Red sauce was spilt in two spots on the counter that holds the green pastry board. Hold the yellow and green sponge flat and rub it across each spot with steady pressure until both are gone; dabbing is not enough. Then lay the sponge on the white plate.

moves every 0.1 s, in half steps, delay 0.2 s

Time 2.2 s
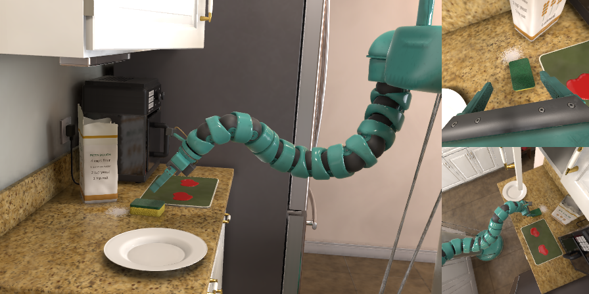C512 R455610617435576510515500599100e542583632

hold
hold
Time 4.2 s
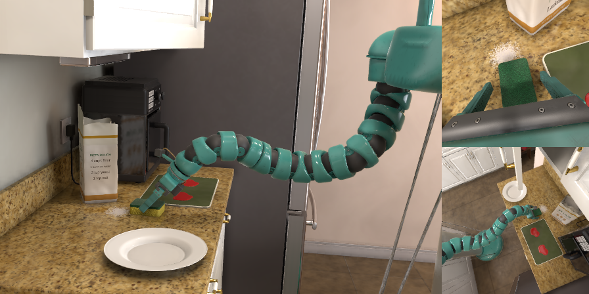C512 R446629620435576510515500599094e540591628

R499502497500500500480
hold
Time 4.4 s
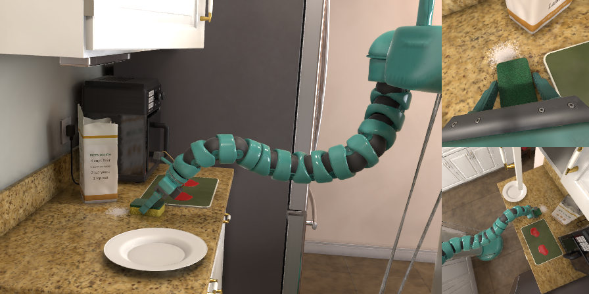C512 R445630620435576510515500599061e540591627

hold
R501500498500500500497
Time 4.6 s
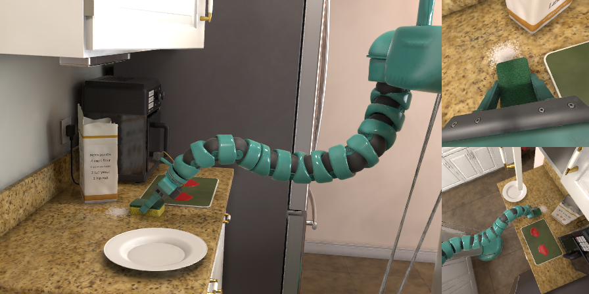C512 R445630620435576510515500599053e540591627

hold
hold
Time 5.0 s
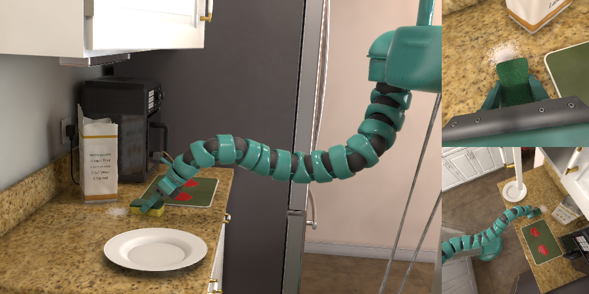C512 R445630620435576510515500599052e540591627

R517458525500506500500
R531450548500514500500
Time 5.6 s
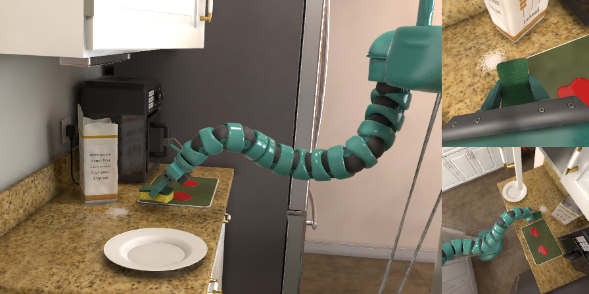C512 R455619636437575518528500596052e544588641

R547506575500516500500
R536518556501512498500
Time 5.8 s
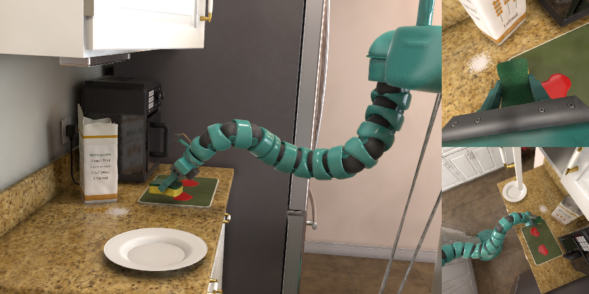C512 R460618644438575521533500594052e548588650

R520524529501508498500
R509522513e504526500
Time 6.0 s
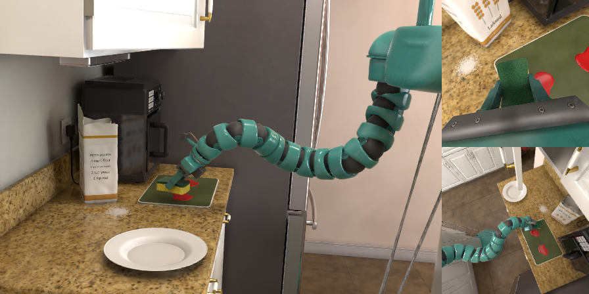C512 R464621651439575525537500593052e551590655

R503514502
hold
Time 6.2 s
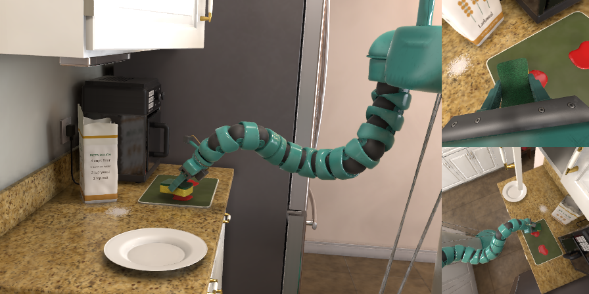C512 R465624651440575525538500592052e552592656

R501498498500500500500
hold
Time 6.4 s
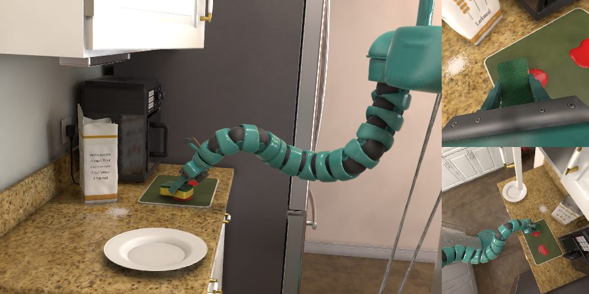C512 R465624652440576525538500592052e552593656

hold
hold
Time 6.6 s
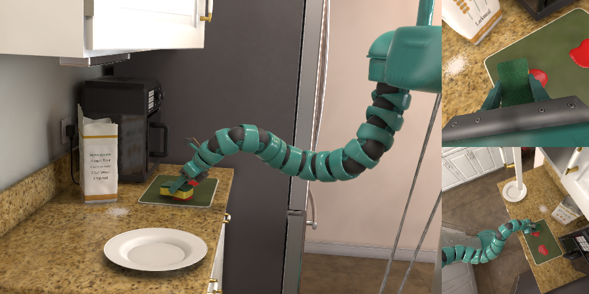C512 R465624651440576525538500592052e552593656

R501512498
R501524498
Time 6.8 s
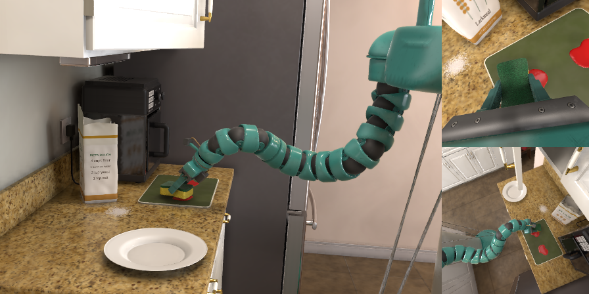C512 R465624651440576525538500592052e552593656

R503526499
R503520499
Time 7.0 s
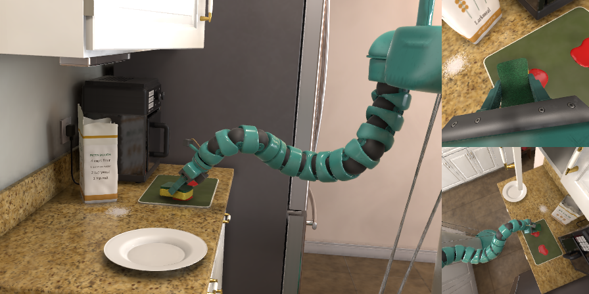C512 R465627652440576525538500592052e552595655

R506510506
R511506516
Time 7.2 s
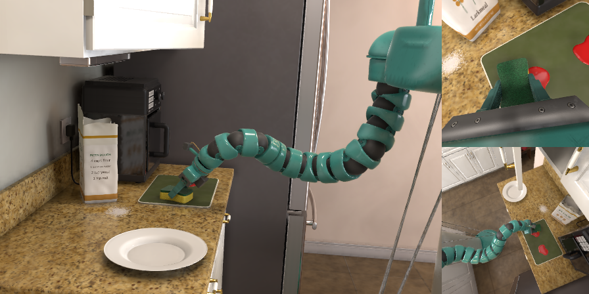C512 R465629652440576525539500592052e553596655

R516504531
R520502543
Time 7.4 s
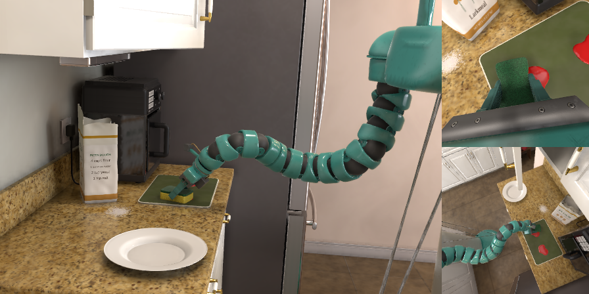C512 R465629653439575525538500592052e554596657

R522502552
R520502551
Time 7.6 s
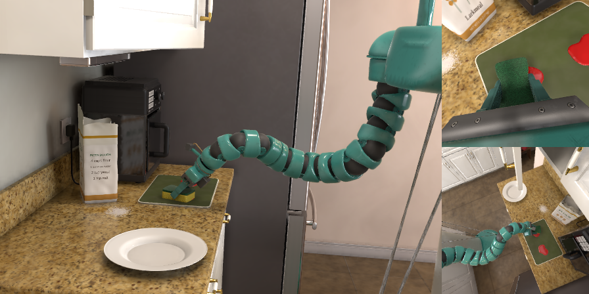C512 R467629657439575525538500592052e555596661

R518502539
R513498527
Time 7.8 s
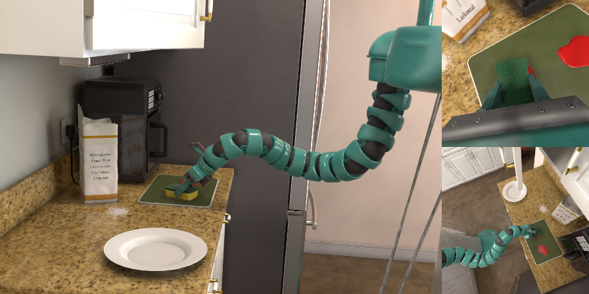C512 R470629664439575525538500592052e558596665

R509488515e504498512
R505478510e498496506
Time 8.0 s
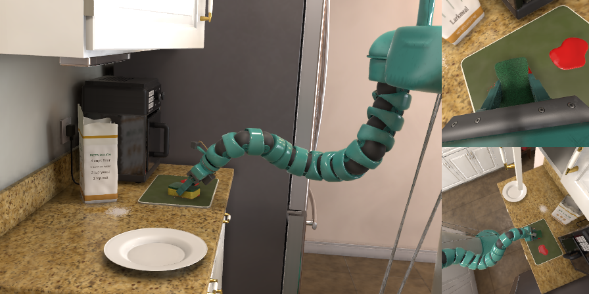C512 R471629665439575525538500592052e559596668

R511476521
R515484536e515502526
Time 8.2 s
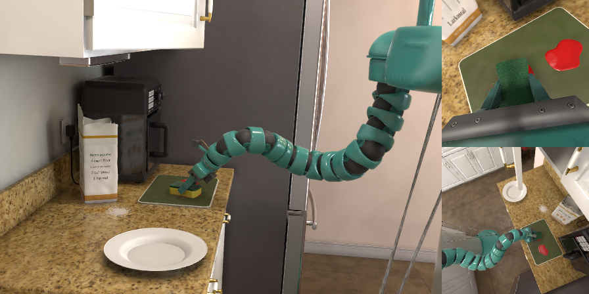C512 R471627667440576525538500592052e559596669

R517500537
R512512522
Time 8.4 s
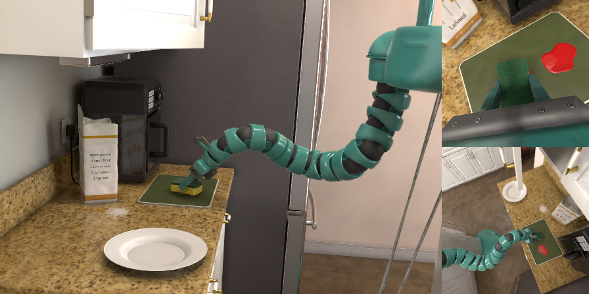C512 R473626671440576525538500592052e561596671

R505518508
R502516501
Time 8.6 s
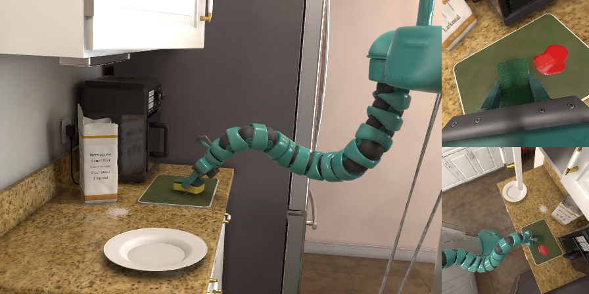C512 R474627674440576525538500592052e562597673

R504508505
R509504513
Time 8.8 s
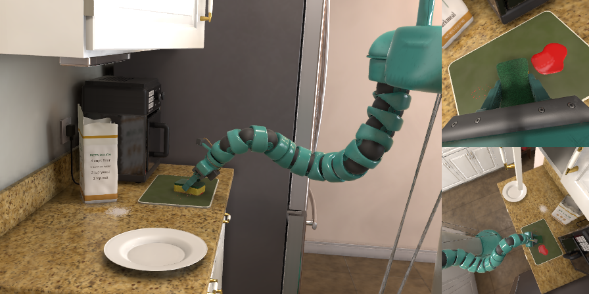C512 R474629674440576525538500592052e563598673

R511502524
R513500532
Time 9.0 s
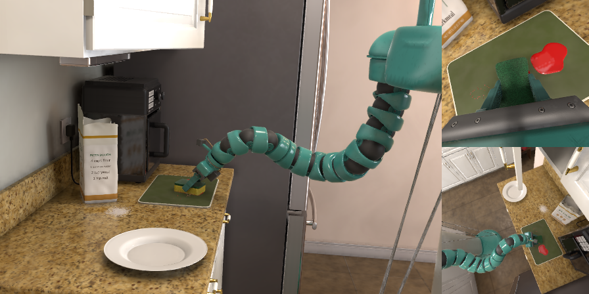C512 R474629675439575525538500592052e564598674

R511488535
R504476538
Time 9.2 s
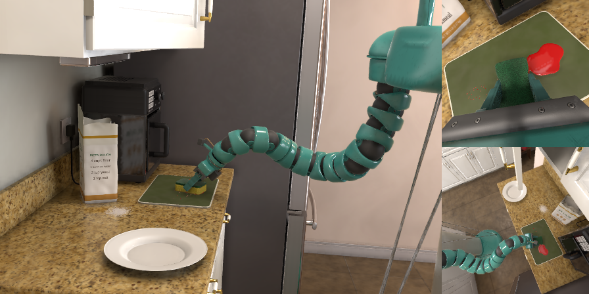C512 R476629678439575525538500592052e565598676

R500472557
R499476577
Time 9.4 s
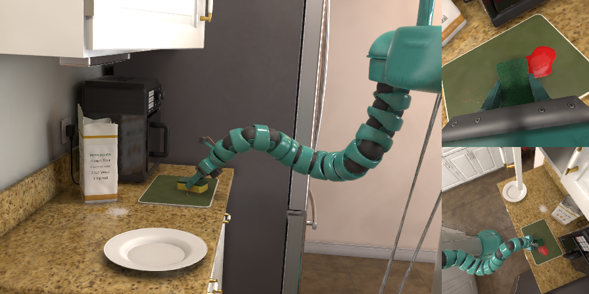C512 R476626684440576525538500592052e566596679

R498486589
R498498589
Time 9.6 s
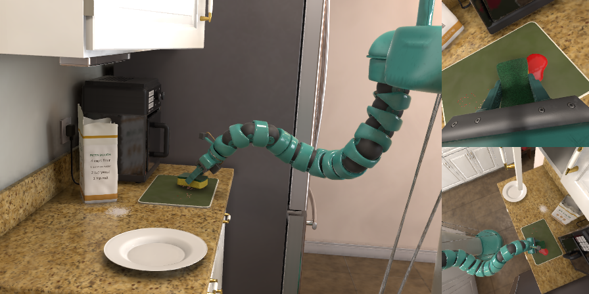C512 R476624693440576525538500592052e566594683

R499510566
R501520543
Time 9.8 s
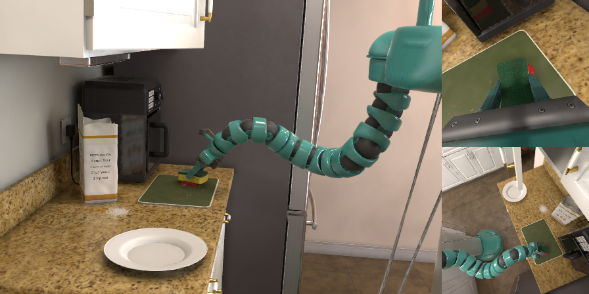C512 R475625702440576525538500592052e566593687

R503524518
R502520501
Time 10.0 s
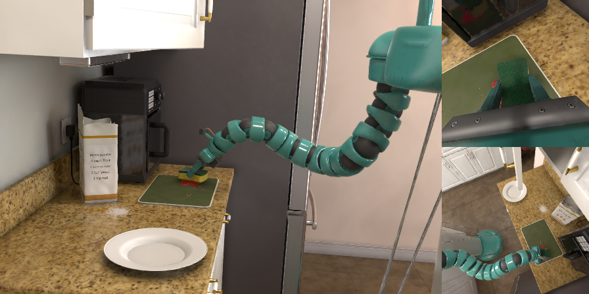C512 R475627705440576525538500592052e567594689

R497510486
R493506477
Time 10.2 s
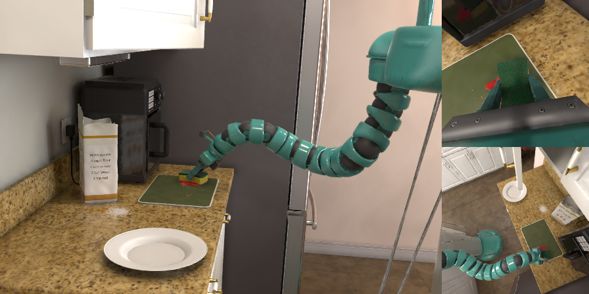C512 R475629706440576525538500592052e568595688

R487504464
R483502452
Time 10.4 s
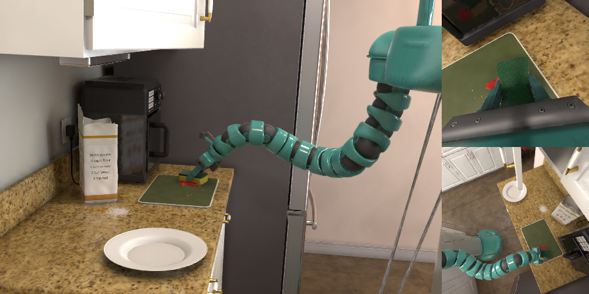C512 R475629704439575525539500592052e567595687

R479502447
R481502448
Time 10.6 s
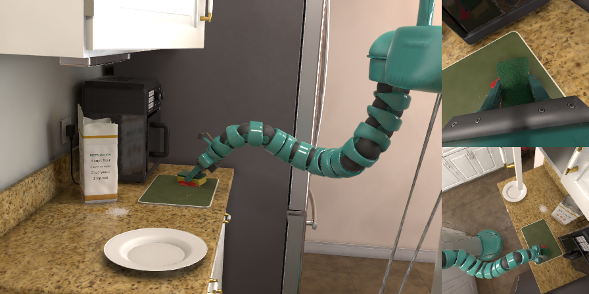C512 R473629700440575526539500592052e565596685

R486500455
R491500466
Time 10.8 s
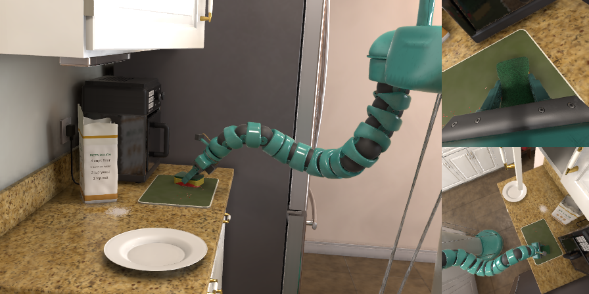C512 R471629695439575526539500592052e563596682

R496502481
R499502490
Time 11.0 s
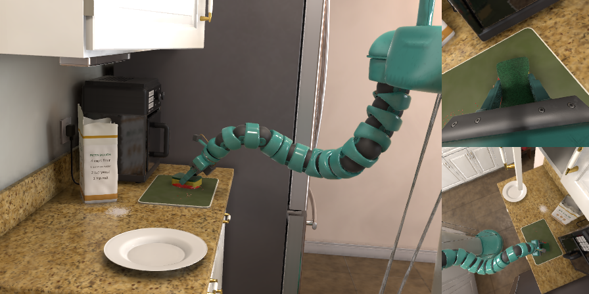C512 R469629692439575526538500592052e561596680

hold
hold
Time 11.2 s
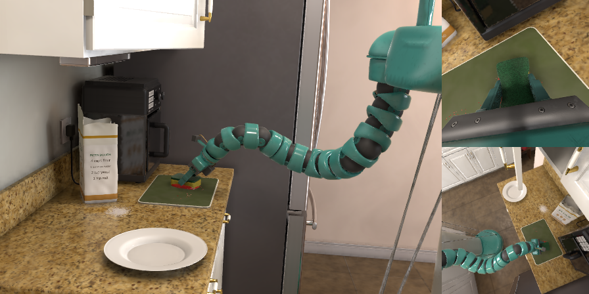C512 R469629691439575526539500592052e561596679

hold
hold
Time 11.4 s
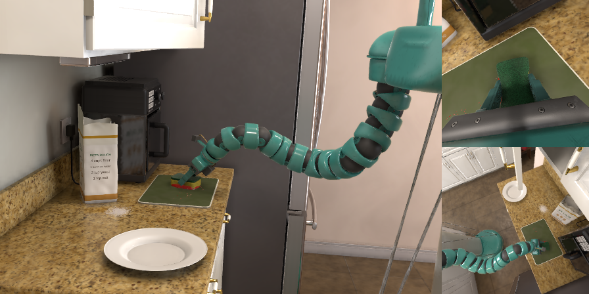C512 R469629691439575526538500592052e561596679

hold
hold
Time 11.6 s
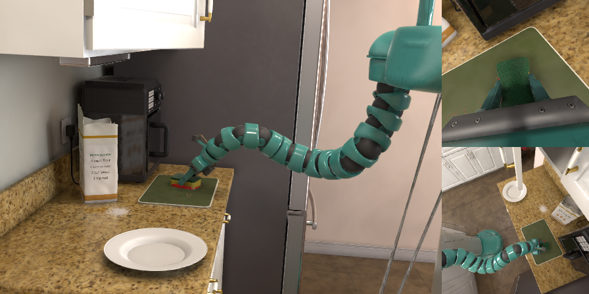C512 R469629691439575526538500592052e561596679

R502488494
R500478488
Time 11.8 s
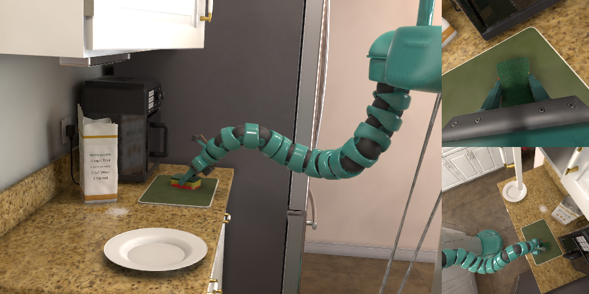C512 R469629691439575526538500592052e561596679

R497476472
R493484458
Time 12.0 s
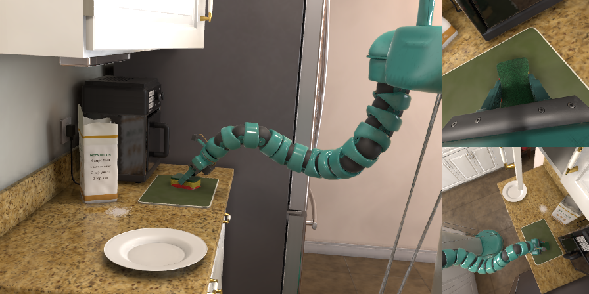C512 R469627690440576525539500592052e561595679

R495498459
R497512472
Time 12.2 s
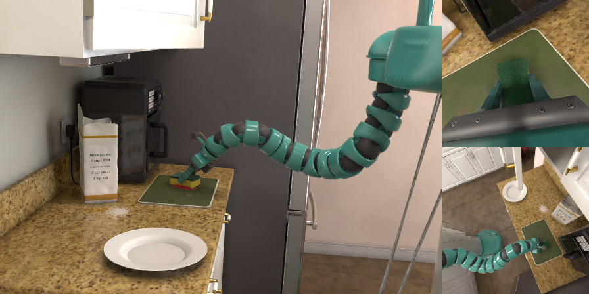C512 R468626686440576525538500592052e559594677

R500518486
R502516497
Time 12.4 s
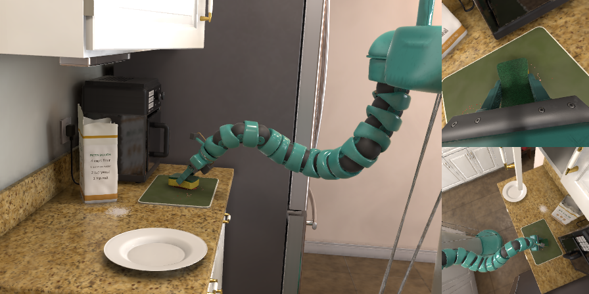C512 R468628683440576525538500592052e559595675

R507510511
R512506526
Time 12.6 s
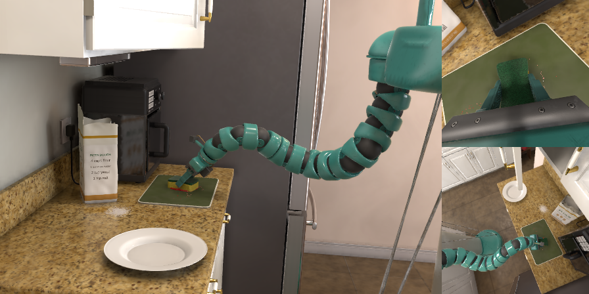C512 R468629683439576525538500592052e559596675

R517504548
R522502563
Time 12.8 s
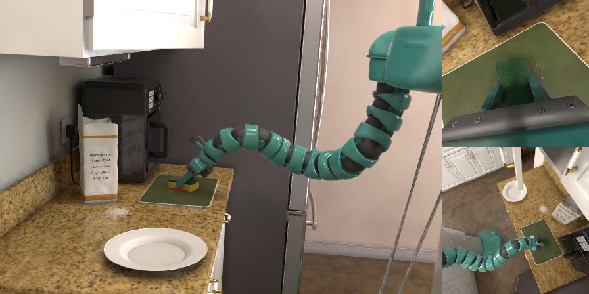C512 R468629685439575525538500592052e560597676

R526502571
R527502566
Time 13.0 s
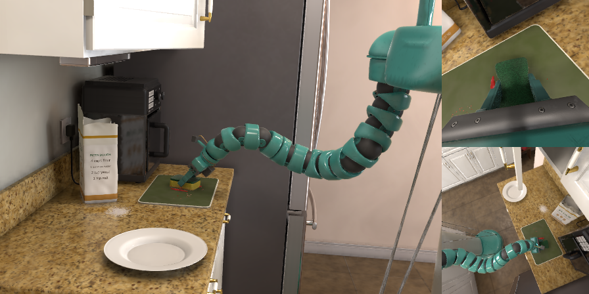C512 R470629692439575525538500592052e562596680

R521502556
R516502538
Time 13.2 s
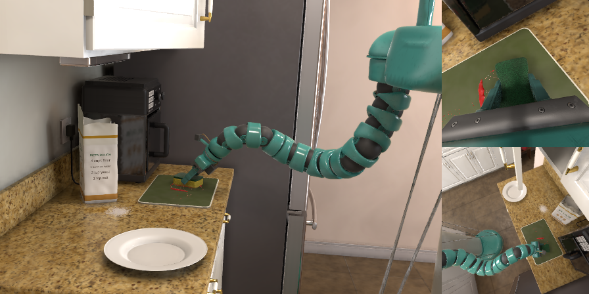C512 R473629698439575525538500592052e565596684

R502502504
R488502466
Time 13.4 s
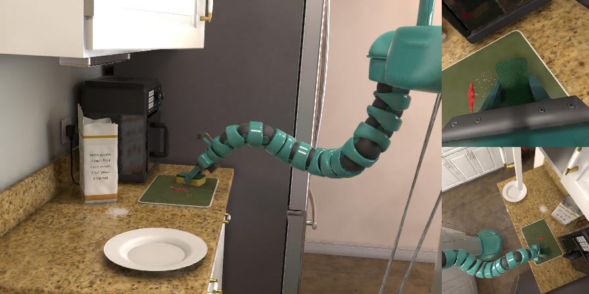C512 R474629703439575525538500592052e566596687

R474500429
R469500407
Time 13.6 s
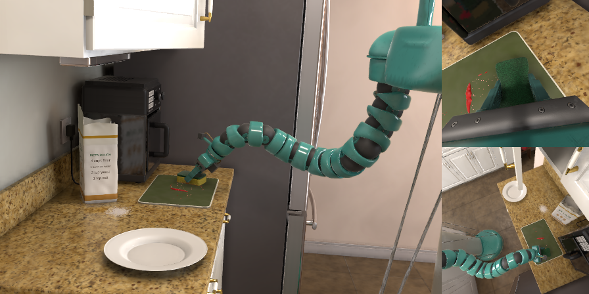C512 R472629699439575525539500592052e565596685

R483502407
R506502416
